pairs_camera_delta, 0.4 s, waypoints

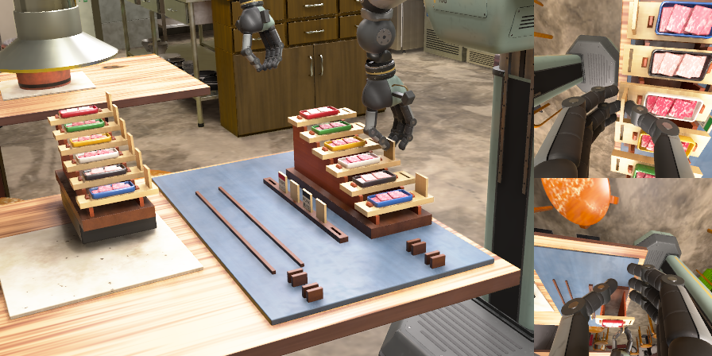R -8 -299 1879, 20 97 14, 80 -24 54, 15, tips 0 -17 145, 23 15 146, 0 15 146, -23 15 147. L 259 -77 1519, 18 90 41, -90 32 -30, 0, tips 0 10 144, 23 -16 147, 0 -8 146, -23 -16 147. Base. Camera 616, -5 -93 -35

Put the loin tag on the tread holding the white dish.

R: position x=+0 y=+1 z=-1 grip=+1 thumb thumb_x=+0 thumb_y=+0 thumb_z=+0 index index_x=+0 index_y=+0 index_z=+0 middle middle_x=+0 middle_y=+0 middle_z=+0 ring ring_x=+0 ring_y=+0 ring_z=+0 | L: position x=+0 y=+0 z=+0 rotation rx=-0.3 ry=-0.1 rz=+0.7 grip=+15 thumb thumb_x=+0 thumb_y=+6 thumb_z=+1 index index_x=+0 index_y=+0 index_z=+0 middle middle_x=+0 middle_y=-6 middle_z=+0 ring ring_x=+0 ring_y=+0 ring_z=+0 | base forward=+1 left=+1 turn_left=+0.0
